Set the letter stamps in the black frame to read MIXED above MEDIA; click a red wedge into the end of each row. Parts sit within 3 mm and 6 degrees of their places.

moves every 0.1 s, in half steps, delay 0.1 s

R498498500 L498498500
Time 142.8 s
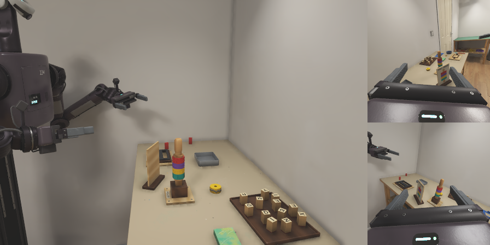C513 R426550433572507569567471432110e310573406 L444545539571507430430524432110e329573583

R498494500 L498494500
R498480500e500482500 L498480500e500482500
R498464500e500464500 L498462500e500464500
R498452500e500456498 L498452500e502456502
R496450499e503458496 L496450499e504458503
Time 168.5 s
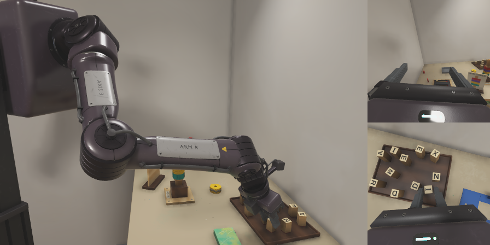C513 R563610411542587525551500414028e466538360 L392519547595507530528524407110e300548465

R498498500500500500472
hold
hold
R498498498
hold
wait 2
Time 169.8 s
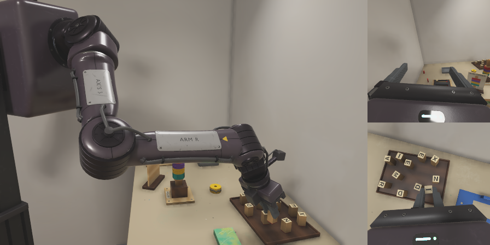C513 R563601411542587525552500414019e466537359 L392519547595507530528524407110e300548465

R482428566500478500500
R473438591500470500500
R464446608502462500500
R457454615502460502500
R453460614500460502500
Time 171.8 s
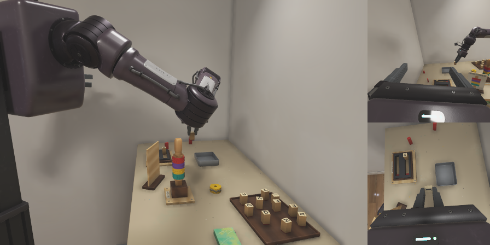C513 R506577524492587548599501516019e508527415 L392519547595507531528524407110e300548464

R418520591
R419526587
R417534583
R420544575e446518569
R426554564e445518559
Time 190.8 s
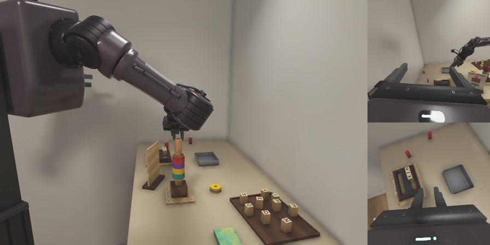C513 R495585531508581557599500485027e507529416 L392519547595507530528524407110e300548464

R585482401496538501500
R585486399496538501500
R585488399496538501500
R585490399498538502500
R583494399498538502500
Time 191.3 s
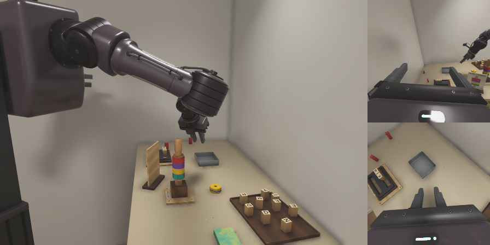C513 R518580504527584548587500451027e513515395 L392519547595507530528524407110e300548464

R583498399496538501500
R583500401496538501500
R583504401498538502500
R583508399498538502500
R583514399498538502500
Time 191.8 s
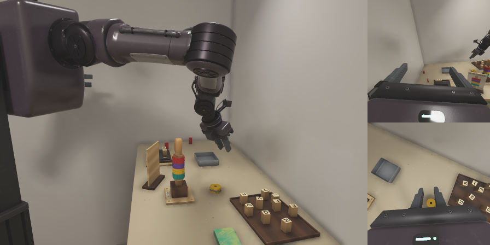C513 R542580476540585534564500423027e514491382 L392519547595507530528524407110e300548464

R581516401498538502500
R581524403497538504500
R579532404497538504500
R574542410500534502500
R564550420500528502500
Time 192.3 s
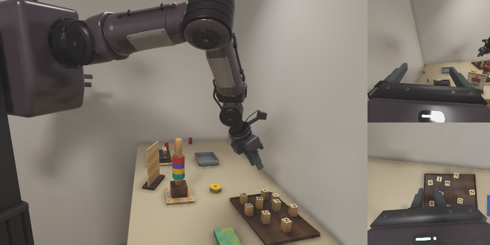C513 R565586449546587516532500405027e513479380 L392519547595507530528524407110e300548464

R543554444498518500500
R523552469
R508542487500502500500
R499532496
R496520499
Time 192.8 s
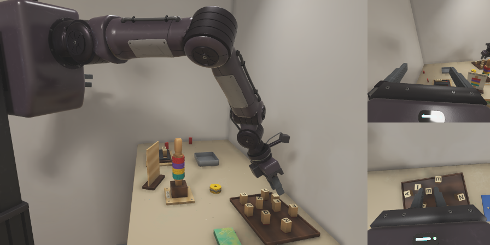C513 R576600436547588509518500402027e514488381 L392519547595507530528524407110e300548464

R496512499
R496506501
R498500500
hold
hold
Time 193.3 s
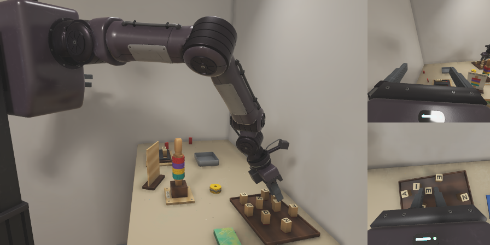C513 R576604436547588509518500402027e514492381 L392519547595507530528524407110e300548464

hold
hold
R496498499
R494498501
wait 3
R498502498500498498500
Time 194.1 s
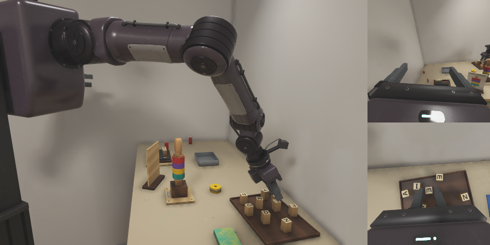C513 R575604436547588509518500402027e514492381 L392519547595507530528524407110e300548464

R498510498500496498500
R498518498
R498524500
R498520500
R496512499
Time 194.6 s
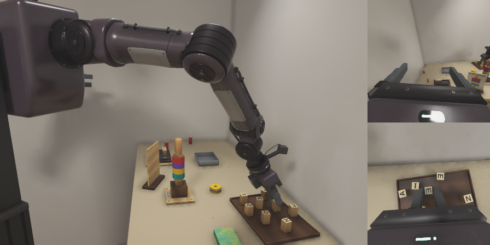C513 R575609436548587510519500402027e513495381 L392519547595507530528524407110e300548464

hold
hold
R498498500500500500473
hold
hold
hold
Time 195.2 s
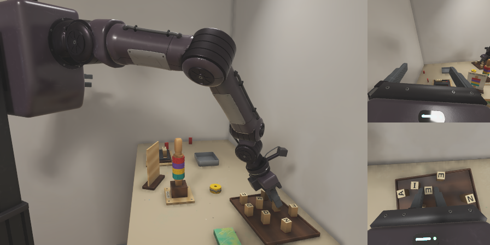C513 R575610436548587509519500402023e513497382 L392519547595507530528524407110e300548464

hold
hold
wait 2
R496482497
R496466499
R498448502
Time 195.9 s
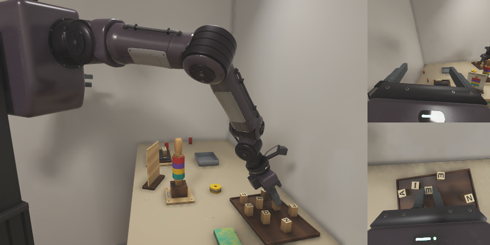C513 R575608436548587510519500402019e513496381 L392519547595507530528524407110e300548464

R493440507
R482442530500494500500
R467452558500488500500
R451462584500478500500
R437470600500466500500
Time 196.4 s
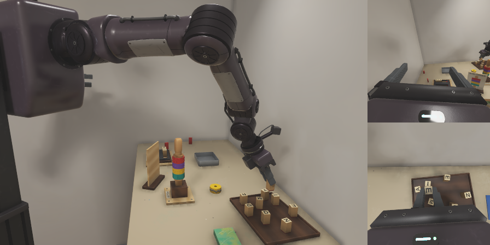C513 R570594445547587513526500403019e514487381 L392519547595507530528524407110e300548464

R430474605500460500500
R426478606500460500500
R422484606500460500500
R420486604500460500500
R419488601502460500500
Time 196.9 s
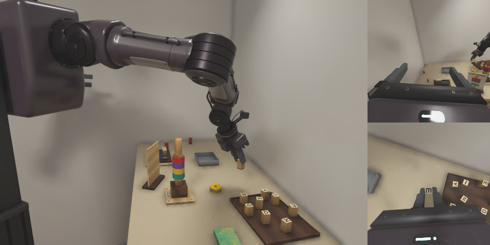C513 R551588475539587528559499420019e514498384 L392519547595507530528524407110e300548464

R415490601502460500500
R413492598500460500500
R411494596500458500500
R412496594502460500500
R408496592502460500500
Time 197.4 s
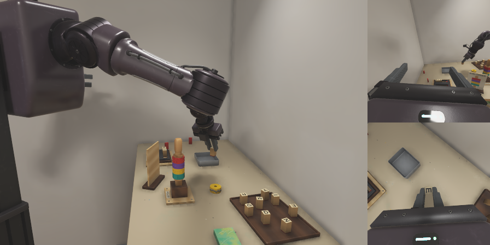C513 R528587503525587542586500449019e513516397 L392519547595507530528524407110e300548464

R406500589500460500500
R404500589500460500500
R403502585500460500500
R401506583500460500500 L498498498
R401510581502460500500
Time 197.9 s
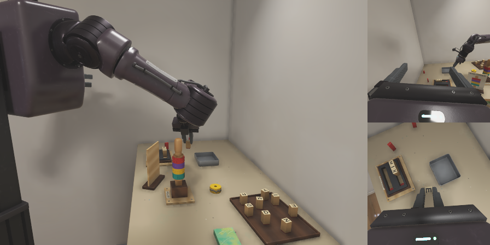C513 R502587528508588548599500485019e508527418 L392519547595507531528524407110e300548464

R400512576502462500500
R407520567500468500500
R419528555500476500500
R444536534500488500500
R472540514502496500500
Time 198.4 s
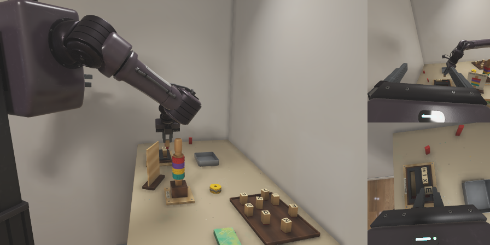C513 R477594548493588548599500515019e499531439 L392519547595507531528524407110e300548464

R490536503
R498530498
R500520498
R500512498
hold
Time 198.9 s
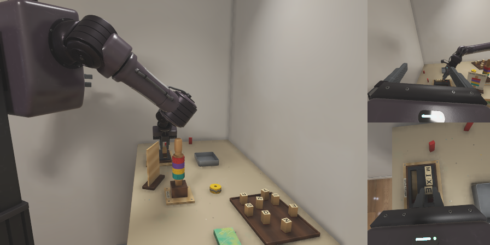C513 R475602549493587548599500515019e496534441 L392519547595507530528524407110e300548464

R501500496
hold
hold
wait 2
R502498498
R503500496
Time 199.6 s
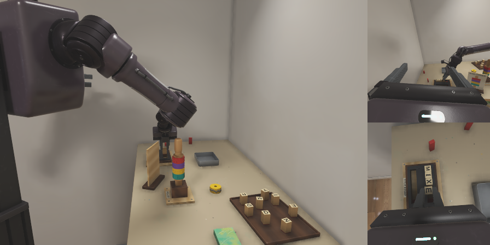C513 R475603549493587548599500515019e496534441 L392519547595507530528524407110e300548464

R503500496
hold
hold
R500500498
R500504500498500502500
R500506502
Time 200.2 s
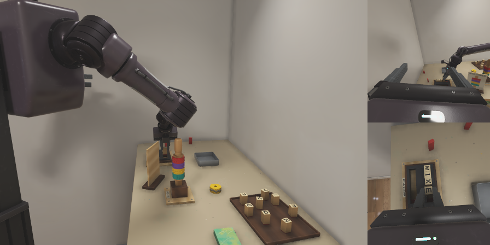C513 R475603549493587548599500515019e496534441 L392519547595507530528524407110e300548464

R500506500
R500508498
R500510498
R500510498
R500508500
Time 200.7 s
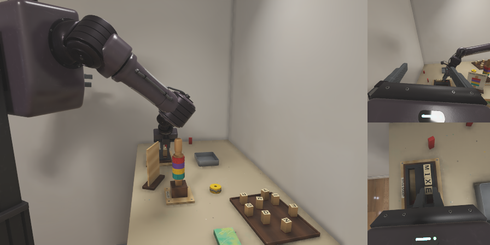C513 R475606549492588547599500515019e495534442 L392519547595507530528524407110e300548464

R500508500
R500508500
R500506500
R500504502
R500502502
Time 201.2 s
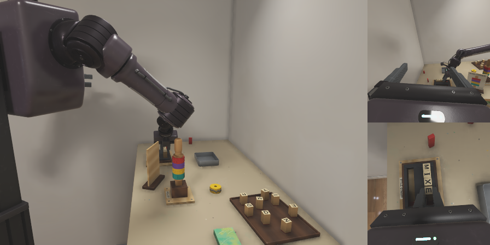C513 R475608550492588547599501515019e494535443 L392519547595507530528524407110e300548464

hold
hold
R501500496500500500510
hold
hold
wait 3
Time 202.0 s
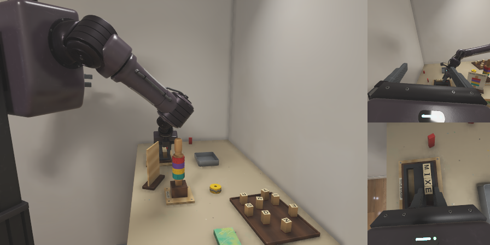C513 R475609550492588547599500515029e494535443 L392519547595507530528524407110e300548464

R500494500
R500482500
R501468496
R510458489
R521452481500502500500
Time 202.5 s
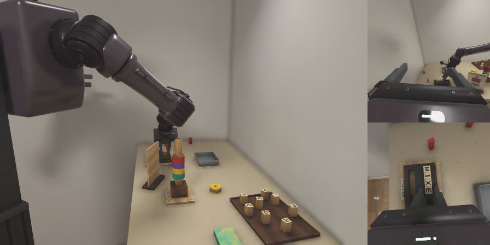C513 R475604550492588547599500515029e495534443 L392519547595507530528524407110e300548464

R543454458498512500500
R564462435494522499500e532492450
R581470417490530501500e530492444
R588474408488536500500
R589480402486540500500
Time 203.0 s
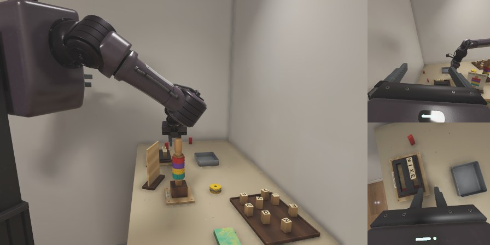C513 R491594534501590543600501497029e503531431 L392519547595507530528524407110e300548464

R585486401486542502500
R581490399487542504500
R580490396487542504500
R578492394487542504500
R578494394487540506500
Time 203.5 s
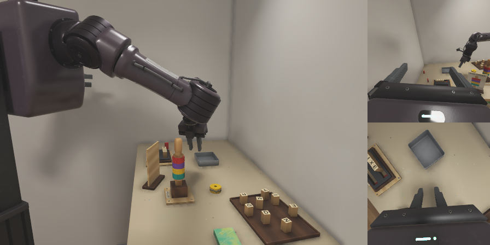C513 R514590507513595529591500458029e510524414 L392519547595507530528524407110e300548464

R574494392489540506500e519454442
R572496391489540506500e517448442
R568498391489540508500e512448445
R566498390491540509500
R564500390493540509500
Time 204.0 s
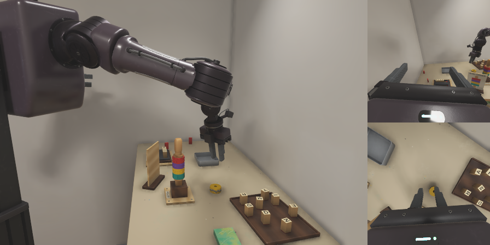C513 R534589477514598514568500427029e515511397 L392519547595507530528524407110e300548464

R563502388493540509500
R559502387492540511500
R557504387494540511500
R555508387494540511500
R551514386494538511500
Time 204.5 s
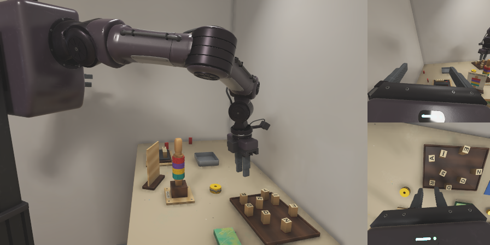C513 R551591446507600503535500406029e515495384 L392519547595507530528524407110e300548464

R544520391497532510500
R538524403499526506500
R527530427499516504500
R513536455500508502500
R503536480
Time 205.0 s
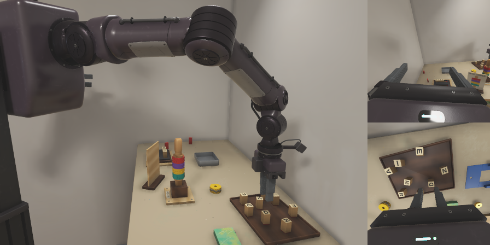C513 R562598421500600500511500401029e514487381 L392519547595507530528524407110e300548464

R499530496
R496520499
R496512499
R496504497
hold
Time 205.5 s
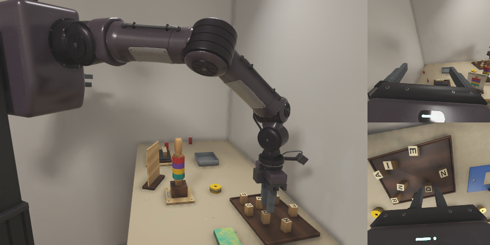C513 R562605420500600500511500401029e514492382 L392519547595507530528524407110e300548465

hold
R498498500
hold
R498504502500502500500
R496512501
R496520499498502500500
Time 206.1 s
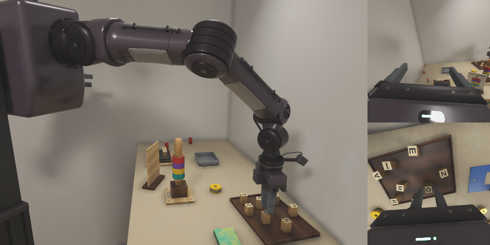C513 R562606420500600500510500401029e514493382 L392519547595507530528524407110e300548464

R496522499
R498518500
R498512500
hold
hold
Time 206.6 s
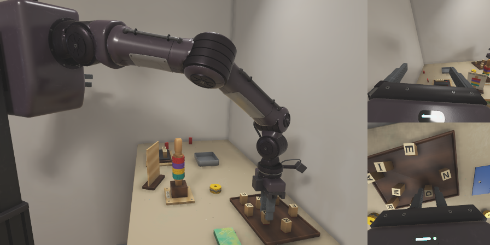C513 R562611420500600499509499400029e514499383 L392519547595507530528524407110e300548464

R498498500500500500471
hold
hold
hold
hold
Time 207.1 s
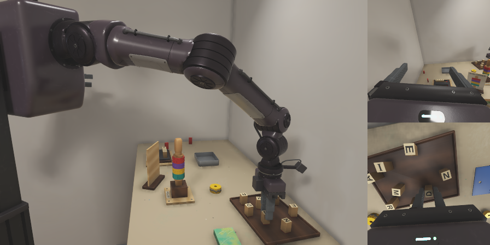C513 R562611420500600499510499400020e514499383 L392519547595507530528524407110e300548464

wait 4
R496496499
R494496499
hold
hold
hold
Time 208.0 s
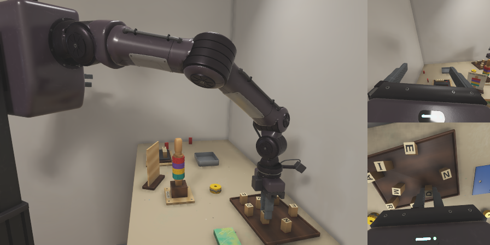C513 R562611420500600499509499400019e514499383 L392519547595507530528524407110e300548464

R496482499
R496464499
R496442501
R489428508502502500500
R473428532500508500500
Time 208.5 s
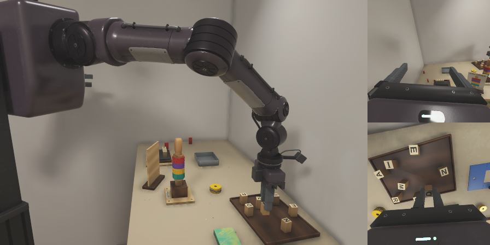C513 R562602421500600499509499400019e514492382 L392519547595507530528524407110e300548464

R455434558500516500500
R442444578500526500500
R432452593500536500500
R427464601500538500500
R427470597500536500500
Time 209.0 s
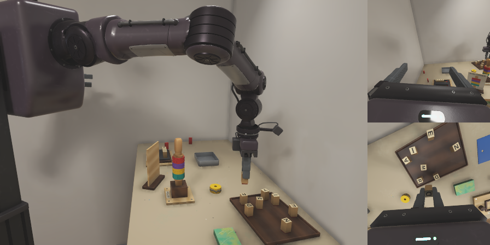C513 R548586441501600500486500401019e514487381 L392519547595507530528524407110e300548464

R440478578500530502500
R455486560500524502500e507542537
R460492553500520500500e510512540
R460490553500520500500e512498542
R455490558500522500500e513496550
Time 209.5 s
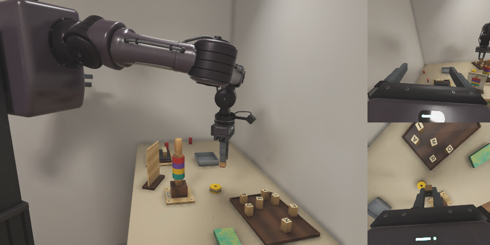C513 R534582460500600499462499408019e516500390 L392519547595507530528524407110e300548464

R452490566500524500500e512496556
R447490571500526500500e511494564
R437492584500530500500e509494580
R429494597500536500500e504494600
R426496602500538500500e496492611
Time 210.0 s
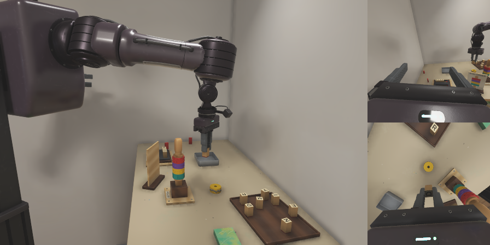C513 R519580481500600499439499421019e519498407 L392519547595507531528524407110e300548464

R422498606500538500500e487484617
R422502604502538500500e477478618
R424506602502540498500e464472620
R425510600500540500500e452466620 Le499500504
R425516600500538500500e438470622
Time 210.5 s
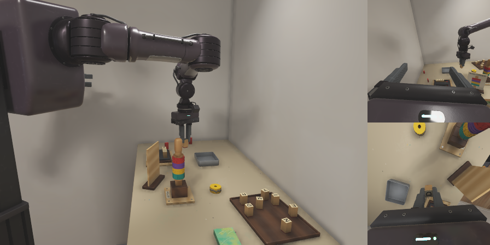C513 R499582511500600499415499448019e515493439 L392519547595507531528524407110e300547464

R427520601502538498500e427488613
R429526601502538498500e415514601
R432540589502532500500e408534592
R440550576502526500500
R460554551502516500500
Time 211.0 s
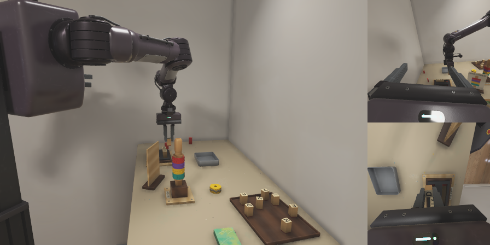C513 R480590538500600499402500479019e494492468 L392519547595507531528524407110e300548464

R480554523
R495544505502502500500
R501534496
R501522494
R499514496
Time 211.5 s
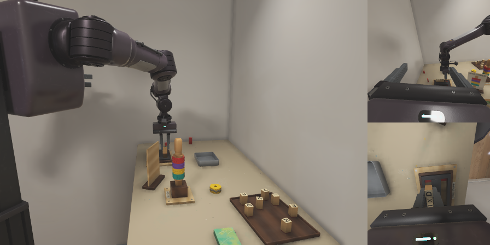C513 R476602544500600500401500485019e481502476 L392519547595507530528524407110e300548464

hold
hold
hold
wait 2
R503498496
R505500495
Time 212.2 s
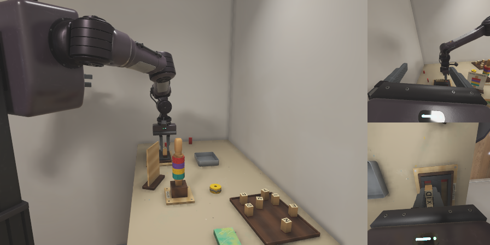C513 R476604544500600500401500485019e480503476 L392519547595507530528524407110e300548464

hold
R501498494
hold
hold
hold
